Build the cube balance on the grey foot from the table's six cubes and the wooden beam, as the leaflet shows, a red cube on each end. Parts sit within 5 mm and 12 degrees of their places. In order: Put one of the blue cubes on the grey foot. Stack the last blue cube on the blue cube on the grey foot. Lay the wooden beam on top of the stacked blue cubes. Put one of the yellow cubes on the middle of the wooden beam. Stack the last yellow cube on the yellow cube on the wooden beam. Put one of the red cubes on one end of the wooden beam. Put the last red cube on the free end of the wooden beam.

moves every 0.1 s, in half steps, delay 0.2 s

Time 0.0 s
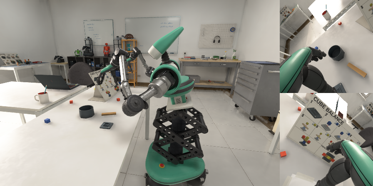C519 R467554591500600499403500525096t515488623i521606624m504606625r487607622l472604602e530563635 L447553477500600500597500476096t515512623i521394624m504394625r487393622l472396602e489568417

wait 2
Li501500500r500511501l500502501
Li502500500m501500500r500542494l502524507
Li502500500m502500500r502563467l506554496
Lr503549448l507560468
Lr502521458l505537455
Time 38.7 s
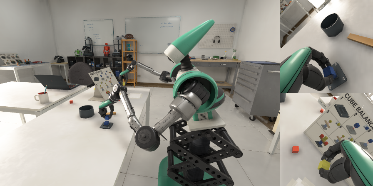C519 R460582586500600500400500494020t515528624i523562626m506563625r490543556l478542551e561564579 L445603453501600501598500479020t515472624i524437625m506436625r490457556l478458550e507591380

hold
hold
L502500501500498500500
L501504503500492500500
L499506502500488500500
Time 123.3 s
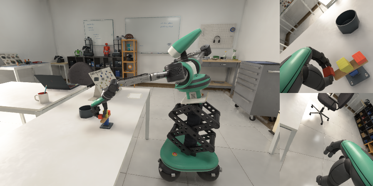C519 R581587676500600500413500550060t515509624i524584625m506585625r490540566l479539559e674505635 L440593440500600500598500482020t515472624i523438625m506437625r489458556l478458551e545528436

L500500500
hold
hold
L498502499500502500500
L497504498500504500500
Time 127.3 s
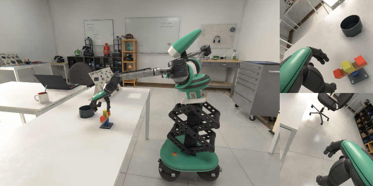C519 R581587676500600500413500550060t515509624i524584625m506585625r490540566l479539559e674505635 L442580438500600500599500485060t515491624i524416625m507416625r490460566l478461560e549523436

L516446447
L510466469
L505482487
hold
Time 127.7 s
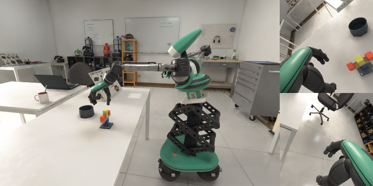C519 R581587676500600500413500550060t515509624i524584625m506585625r490540566l479539559e674505635 L446566426499600500599501485060t515491624i524416625m507416625r490460566l478461560e552523436

hold
hold
hold
hold
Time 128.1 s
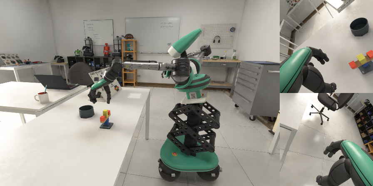C519 R581587676500600500413500550060t515509624i524584625m506585625r490540566l479539559e674505635 L447564425500600500599500485060t515491624i524416625m507416625r490460566l478461560e552523436

hold
hold
hold
L500500500
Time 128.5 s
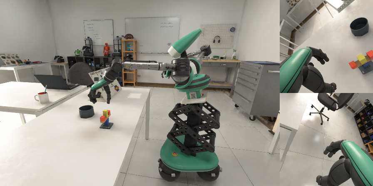C519 R581587676500600500413500550060t515509624i524584625m506585625r490540566l479539559e674505635 L447564425500600500599500485060t515491624i524416625m507416625r490460566l478461560e552523436

hold
hold
hold
hold
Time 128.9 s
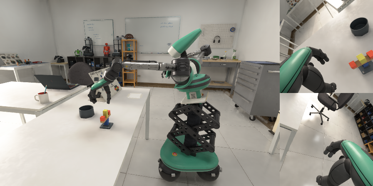C519 R581587676500600500413500550060t515509624i524584625m506585625r490540566l479539559e674505635 L447564425500600500599500485060t515491624i524416625m507416625r490460566l478461560e552523436

done
